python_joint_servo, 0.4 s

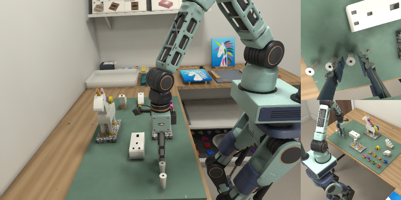R joints -24 39 6 108 -7 33 34, 445 228 57, 0 0 -100, 1 -100 0, 40. Torso joints 379. Base. Camera 453 825 547, 3 -91 -42, -100 -2 -4
arm.servo_j([-0.418, 0.685, 0.108, 1.880, -0.131, 0.583, 0.599])
arm.gripper.move(0.040)
torso.move(0.379)
base.move(0.000, 0.000, 0.000)

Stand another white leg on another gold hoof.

arm.servo_j([-0.418, 0.684, 0.109, 1.880, -0.130, 0.582, 0.599])
arm.gripper.move(0.017)
